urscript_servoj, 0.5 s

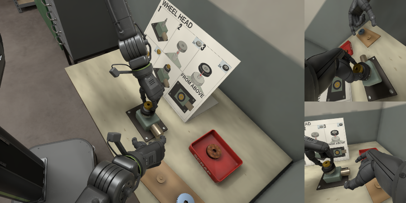R joints 18 67 -37 127 45 -35 79, 465 -170 943, 9 70 -71, 99 -13 0, 45, tips 12 -1 105, 13 79 105, 5 36 62, -9 34 55, -18 33 50. L joints 110 12 -135 99 78 -14 39, 499 -39 917, -1 1 -100, -50 87 1, 14, tips 12 -21 104, 13 -57 105, 6 -37 53, -8 -36 47, -18 -35 43. Torso joints 740. Base. Camera 374 -377 1458, 21 53 -82, 96 -25 9
servoj([0.3087, 1.1731, -0.6508, 2.2082, 0.7867, -0.6125, 1.3851]) # right
rq_move(111) # right
set_thumb([0.012, -0.001, 0.105]) # right
set_index([0.013, 0.079, 0.105]) # right
set_middle([0.005, 0.036, 0.062]) # right
set_ring([-0.009, 0.034, 0.055]) # right
set_little([-0.018, 0.033, 0.050]) # right
servoj([1.9161, 0.2081, -2.3636, 1.7253, 1.3606, -0.2520, 0.6796]) # left
rq_move(210) # left
set_thumb([0.012, -0.021, 0.104]) # left
set_index([0.013, -0.057, 0.105]) # left
set_middle([0.006, -0.037, 0.053]) # left
set_ring([-0.008, -0.036, 0.047]) # left
set_little([-0.018, -0.035, 0.043]) # left
set_torso([0.740])
set_base([0.000, 0.000, 0.0000])

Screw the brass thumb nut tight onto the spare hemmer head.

servoj([0.3078, 1.1744, -0.6511, 2.2072, 0.7878, -0.6098, 1.3842]) # right
set_index([0.012, 0.079, 0.105]) # right
servoj([1.6491, 0.3503, -2.0161, 1.5477, 2.0072, -0.5612, -0.5473]) # left
rq_move(254) # left
set_thumb([0.015, -0.036, 0.100]) # left
set_index([0.015, -0.041, 0.100]) # left
set_ring([-0.008, -0.035, 0.047]) # left
